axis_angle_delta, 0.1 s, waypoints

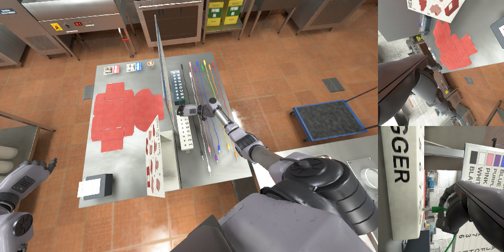R 594 -213 80, 87 27 -40, -10 91 40, 2, tips 14 34 108, 22 56 109, 5 46 62, -12 44 56, -28 41 50. L 546 431 353, 76 41 -49, -28 90 33, 71, tips 15 12 123, 26 -104 124, 5 -44 74, -11 -40 66, -27 -37 59. Base. Head -34 69. Camera 206 -32 843, 30 -20 -93, -57 -82 0

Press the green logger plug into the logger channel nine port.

right position: 0.0 0.0 0.0; rotation: -0.81 0.24 0.54 0.5; gripper: 0.1; thumb: 0.3 1.0 -0.5; index: -0.1 -0.9 -0.5; middle: 0.0 0.0 -0.1; ring: 0.0 0.0 0.0; little: 0.0 0.0 0.0
left position: 0.0 0.0 0.0; rotation: -0.89 0.22 0.39 0.3; gripper: 7.3; thumb: 0.0 0.0 0.0; index: 0.0 -0.1 0.0; middle: 0.0 0.0 0.0; ring: 0.0 0.1 0.0; little: 0.0 0.0 0.0
base: 0.0 0.0 0.0
head: 0.7 -0.1
